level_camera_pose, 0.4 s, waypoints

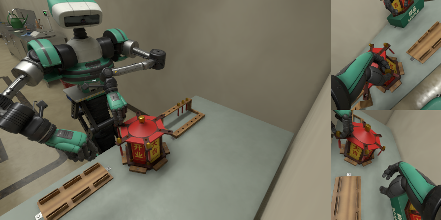R -280 451 401, 0 100 2, 97 -1 23, 28, tips 15 25 124, 24 68 125, 6 68 125, -10 40 66, -21 40 60. L -234 501 665, 0 100 -4, -54 3 84, 11, tips 15 -35 124, 24 -61 125, 7 -60 125, -10 -43 56, -22 -42 51. Base. Camera 689, 0 55 83, 100 1 0
R430613350500600502597499523028t500500500i500500500m500500500r500500500l500500500 L441625416500600496446503584011t500500500i500500500m500500500r500500500l500500500 B500500500

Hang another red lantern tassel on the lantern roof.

Rr500501499 L441626416500600496446503584011t500501500i500499500m500499500
